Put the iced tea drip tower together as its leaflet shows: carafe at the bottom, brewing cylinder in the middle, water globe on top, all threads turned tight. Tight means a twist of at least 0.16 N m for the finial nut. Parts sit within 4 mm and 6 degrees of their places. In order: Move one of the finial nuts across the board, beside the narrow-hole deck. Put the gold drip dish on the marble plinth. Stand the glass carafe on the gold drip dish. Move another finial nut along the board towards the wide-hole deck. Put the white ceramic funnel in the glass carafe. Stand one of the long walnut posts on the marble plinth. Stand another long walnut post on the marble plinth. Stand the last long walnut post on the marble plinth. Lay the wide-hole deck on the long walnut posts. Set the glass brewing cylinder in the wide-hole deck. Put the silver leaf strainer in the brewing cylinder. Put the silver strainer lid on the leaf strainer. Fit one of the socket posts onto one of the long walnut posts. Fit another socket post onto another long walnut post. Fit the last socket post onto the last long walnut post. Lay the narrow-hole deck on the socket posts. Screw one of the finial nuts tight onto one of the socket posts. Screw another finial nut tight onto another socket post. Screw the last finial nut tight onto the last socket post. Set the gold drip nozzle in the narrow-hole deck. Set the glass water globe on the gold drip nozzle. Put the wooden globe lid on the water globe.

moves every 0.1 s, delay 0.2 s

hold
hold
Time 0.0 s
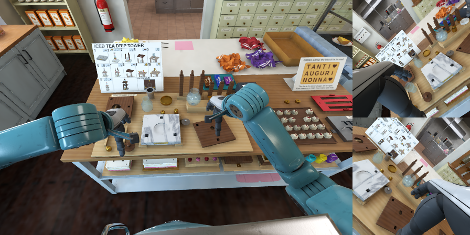C551 R535614338500600500491500600096t515488623i524605624m506606625e583602270 L460604315500600500509500400096t515512623i523394624m506394625e392572273

Li501500500
Li502500500m501500500
Li502500500m502500500
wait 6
Ri501500500
Ri502500500m501500500
Rm502500500
Rm502500500
hold
Ri501500500
hold
hold
B505501499
B516502496
B531504492
B544506489
B552508487
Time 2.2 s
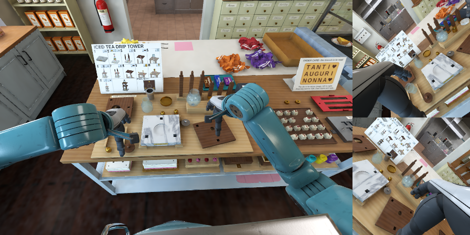C551 R535613339500600501491499600096t515488623i524605624m506606625e583602274 L460604316500600500509500400096t515512623i523394624m506394625e392572277

B554508487
B552507487
B544506489
B532504492
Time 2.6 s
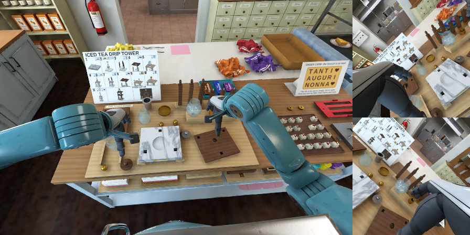C551 R535614338500600500491500600096t515488623i524605624m506606625e583602273 L460604315500600500509500400096t515512623i523394624m506394625e392572277

B517502496
hold
hold
hold
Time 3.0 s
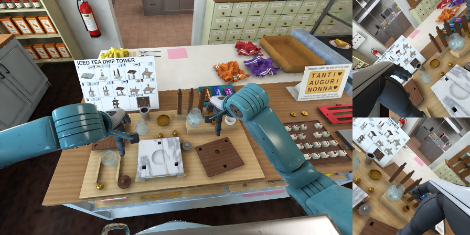C551 R535614338500600500491500600096t515488623i524605624m506606625e584602270 L460604315500600500509500400096t515512623i523394624m506394625e392572273

hold
hold
hold
hold
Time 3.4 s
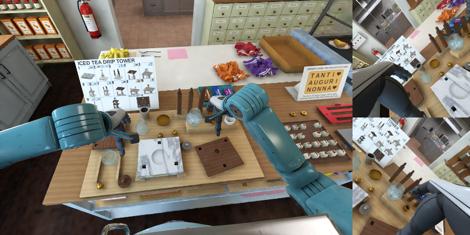C551 R535614338500600500491500600096t515488623i524605624m506606625e583602270 L460604315500600500509500400096t515512623i523394624m506394625e392572273

R500502500 L500502500
R500507501e498508499 L500507501e503515497
R500513500e496516499 L500513500e505529496
R500519500e495523499 L500519500e506536497
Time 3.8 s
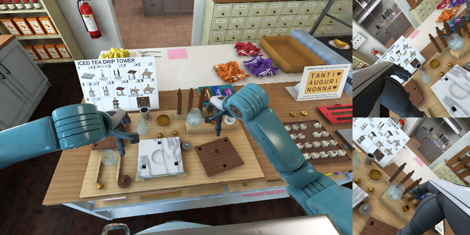C551 R535614338500600500491500600096t515488623i524605624m506606625e583603270 L460605315500600500509500400096t515512623i523394624m506394625e393574273

R500524500e496525498 L500524500e506537496
R500527500e497526497 L500527500e505537495
R500524500e497524499 L500524500e505534497
R500521500e498523501 L500521500e504531500
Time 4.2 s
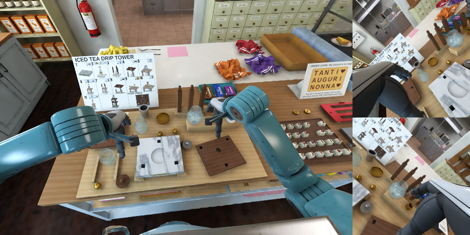C551 R536615336500600500491500600096t515488623i524605624m506606625e582605267 L460606313500600500509500400096t515512623i523394624m506394625e395582269

R500521500e498523502 L500521500e504530501
R500523500e497524501 L500523500499500500500e504531500
R500523500499500500500e497524501 L500523500e505531500
R500521500e497524501 L500521501e505530500
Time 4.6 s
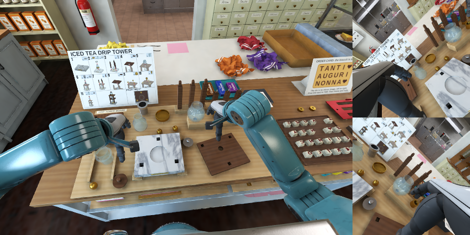C551 R536616334500600500491500600096t515488623i524605624m506606625e581606265 L460606311500600500509500400096t515512623i523394624m506394625e397586266

R500520500e498523501 L500520500e504529500
R500519500e498523501 L500519500e504528501
R500519500e498523502 L500519500e505529501
R500520500e498524501 L500520500e506531500
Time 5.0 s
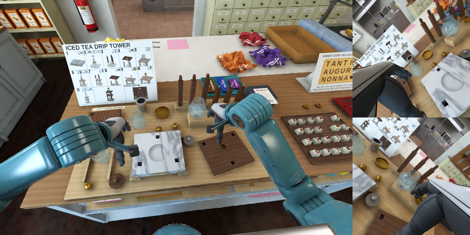C551 R536616331500600499491501600096t515488623i524605624m506606625e580606262 L460606308500600499509499400096t515512623i523394624m506394625e399588263

R500520500e497524500 L500521500e507533499
R500516500501500500500e496523502 L500517500501500500500e509532501
R500510500e496520504 L501511499e509526503
Re496511503 Le506513503
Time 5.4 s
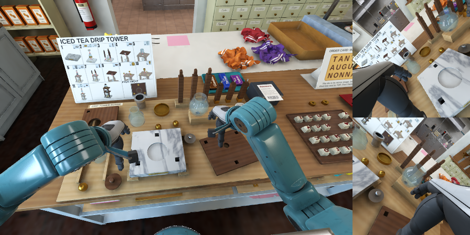C551 R536615328500600499491501600096t515488623i524605624m506606625e580608259 L461606305500600499509499400096t515512623i523394624m506394625e403594260

L500500500
hold
hold
hold
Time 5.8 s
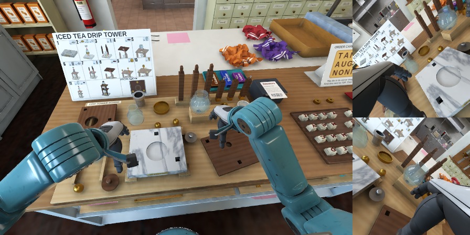C551 R537613326500600500491500600096t515488623i524605624m506606625e579607259 L461603303500600500509500400096t515512623i523394624m506394625e404594259

R499493500500497500500t500502501i500494501m500497500
R498484500500493500500t500508501i500489501m500492500
R496478502500489500500t500512501i500486500m500488500
R492476503500487500500t500513501i500488500m500488500
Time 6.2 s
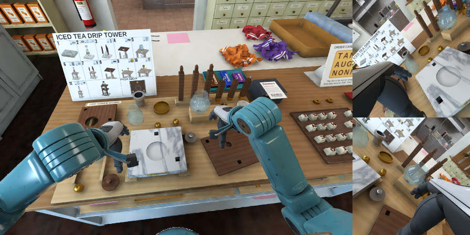C551 R536611326500600500488500599096t515489623i524601625m506604625e579607261 L461604303500600500509500400096t515512623i523394624m506394625e404594259

R488477505500487500500i500488500m500488500 L500500500
R484481506500486500500i500487500m500488500
R481487507500485500500t500503498i500489500m500488500
R478491508500485500500t500507499i500495500m500489500
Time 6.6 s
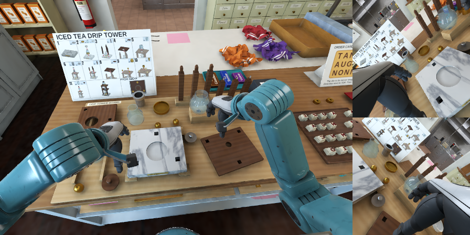C551 R532601328500600500470500595068t515504626i524584625m506589625e577603270 L461604303500600500509500400096t515512623i523394624m506394625e404594259

R475496509501484501500t500510500i500498500m500495500
R473500510501482501500t500511500i500499500m500497500
R472504511500479501500t500507500i500495500m500496499
R469507512500477501500t500500499i500499500m500499500
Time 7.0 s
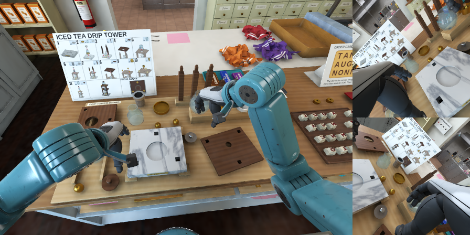C551 R521598332500600501445499583048t515513625i524576625m506577625e573599277 L461604303500600500509500400096t515512623i523394624m506394625e404594259

R465510513501474501500t500501500
R463513514501471501500t500502500i500502500e494485519
R462516515501470501500e493481522
R462518515500471501500e492477524
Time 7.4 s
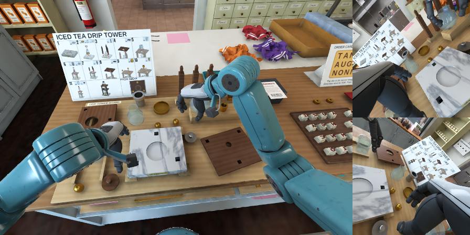C551 R508601337499600501421499561045t515516624i524575625m506576625e569595284 L461604303500600500509500400096t515512623i523394624m506394625e404594259

R462520514500472502500e489474525
R465522514501473502500e479476522
R470523513501477501500
R475524509500481501500
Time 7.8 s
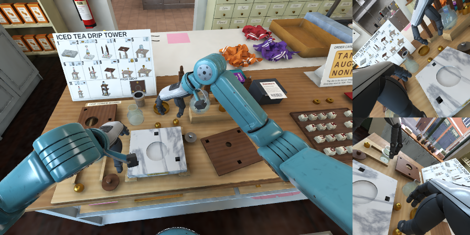C551 R490611344498600500402498517043t515518624i524575625m506576625e563584294 L461604303500600500509500400096t515512623i523394624m506394625e404594259

R482525506500484501500
R488525505501487501500
R494522503501492500500
R498517501
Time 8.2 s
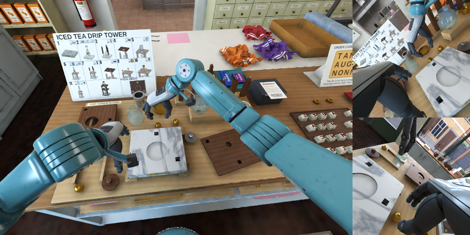C551 R482620347497600499400497495043t515518624i524576625m506576625e551579297 L461604303500600500509500400096t515512623i523394624m506394625e404594259

R500509500
hold
hold
R500501500
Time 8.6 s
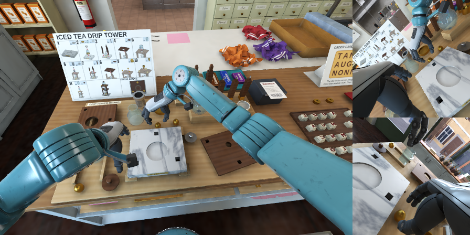C551 R481626347497600500401497490043t515518624i524576625m506576625e549579297 L461604303500600500509500400096t515512623i523394624m506394625e404594259

R500503500
R500505500
R500505500
R500505500
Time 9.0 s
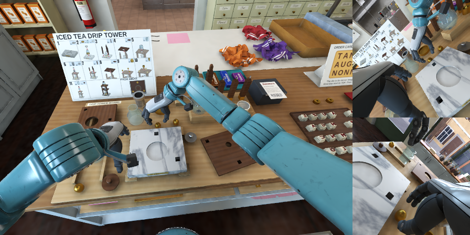C551 R481627347497600500401497490043t515518624i524576625m506576625e549579297 L461604303500600500509500400096t515512623i523394624m506394625e404594259

R500506500
R500506500
R500506500
R500506500
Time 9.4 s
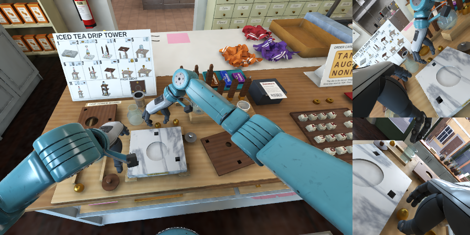C551 R481629347497600500401497490043t515518624i524575625m506576625e548580296 L461604303500600500509500400096t515512623i523394624m506394625e404594259

R500506500
R500505500
R500505500
R500506500
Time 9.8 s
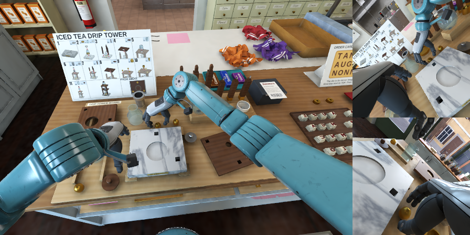C551 R481632347497600500401497490043t515518624i524575625m506576625e548580296 L461604303500600500509500400096t515512623i523394624m506394625e404594259

R500506500
R500505500
R500503500e502498503
R500500500e500500500
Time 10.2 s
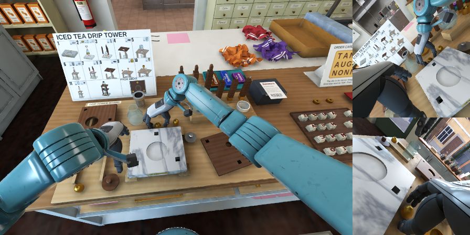C551 R481634347497600500401497490043t515518624i524576625m506576625e547580296 L461604303500600500509500400096t515512623i523394624m506394625e404594259

hold
hold
hold
hold
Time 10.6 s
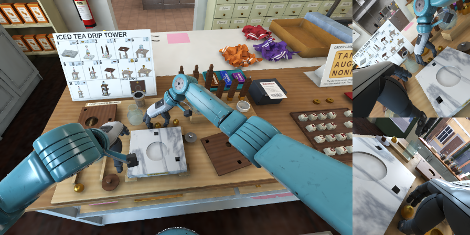C551 R481634347497600500401497490043t515518624i524575625m506576625e547580296 L461604303500600500509500400096t515512623i523394624m506394625e404594259

hold
Rt500501500i500498500m500498500
Rt500507500i500493500m500493500
Rt500512500i500488500m500488500
Rt500511500i500488500m500488500
Rt500510500i500494500m500495500
Rt500499500m500498500
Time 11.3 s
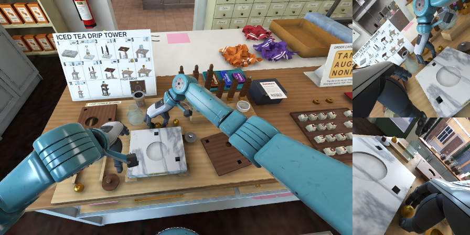C551 R481634347497600500401497490022t515527624i524565626m506565626e547580296 L461604303500600500509500400096t515512623i523394624m506394625e404594259

R500500500t500503499i499498499m500498499
Rt500508497i499495498m500495497
Rt501513496i499494498m500494497
hold
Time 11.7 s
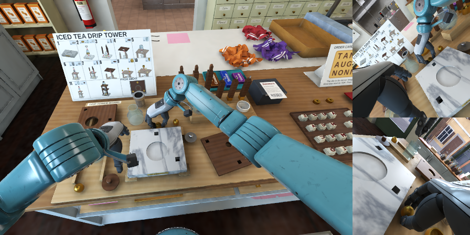C551 R481634347497600500401497490019t515528624i524562625m506563625e547580296 L461604303500600500509500400096t515512623i523394624m506394625e404594259

Rt501512497i499494499m500494499
Rm500494498
hold
Ri499494498
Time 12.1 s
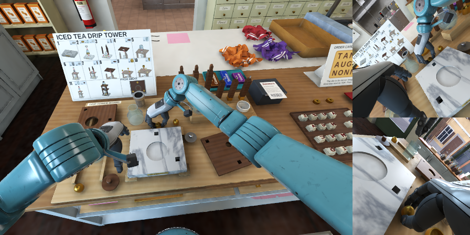C551 R481634347497600500401497490019t515529624i524562626m506563625e547580296 L461604303500600500509500400096t515512623i523394624m506394625e404594259

hold
R500499500
R500493500
R501485499
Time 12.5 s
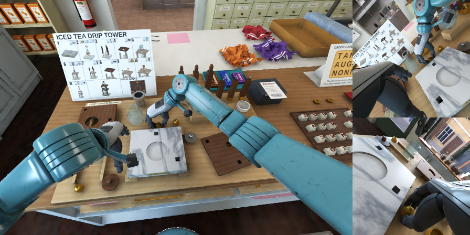C551 R481634347497600500401497490018t515529624i524562625m506563625e547580296 L461604303500600500509500400096t515512623i523394624m506394625e404594259

R503475499e512497504
R506468498e516496505
R510467495
R515470492
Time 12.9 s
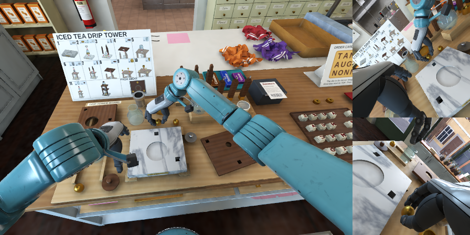C551 R483624347497600500401497490018t515529624i524562625m506563625e552579297 L461604303500600500509500400096t515512623i523394624m506394625e404594259

R520476490
R523482489
R527488487
R531491485
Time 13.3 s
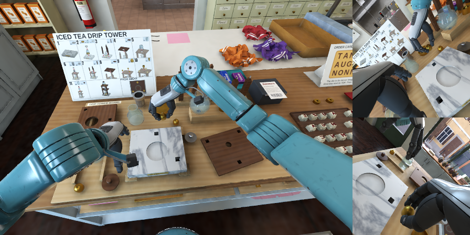C551 R491613343497600500401497490018t515529624i524562625m506563625e561581297 L461604303500600500509500400096t515512623i523394624m506394625e404594259

R538496482
R545500479
R552503479
R555505480
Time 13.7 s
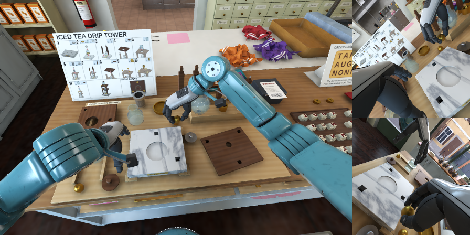C551 R507611335497600500401497490018t515529624i524562625m506563625e577586291 L461604303500600500509500400096t515512623i523394624m506394625e404594259

R555505485
R553505490
R551505495
R549505498
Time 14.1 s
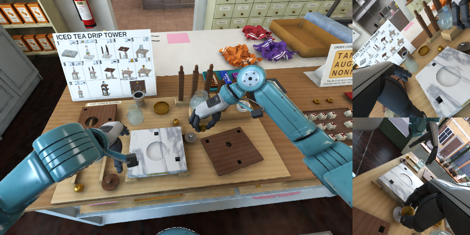C551 R532613328497600500401497490018t515529624i524562625m506563625e595587280 L461604303500600500509500400096t515512623i523394624m506394625e404594259

R548505503
R548505506
R549505510
R552505513
